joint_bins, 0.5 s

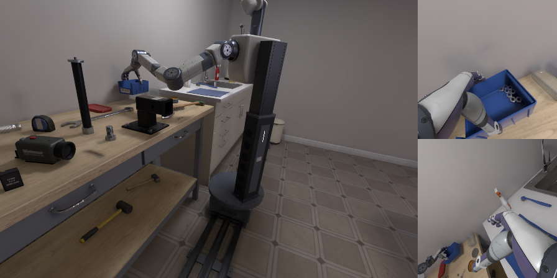R joints 58 42 -21 120 -102 75 -84, 508 -92 1326, -1 94 -34, 98 -6 -21, 96, tips 15 -12 123, 21 106 124, 4 106 125, -13 107 122, -28 104 102. L joints 1 58 25 87 55 -65 23, 517 634 1027, 24 -19 -95, -82 -57 -9, 96, tips 14 13 121, 21 -110 119, 3 -116 121, -12 -115 117, -28 -108 99. Torso joints 770. Base. Camera -944 962 1229, 76 -52 -39, -54 -84 8

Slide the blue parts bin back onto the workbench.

128 128 128 128 128 128 128 255 128 128 128 128 128 128 128 128 128 128 128 128 128 128 128 114 119 143 104 139 144 93 255 128 128 128 128 128 128 128 128 128 128 129 128 128 128 128 128 128 128 128
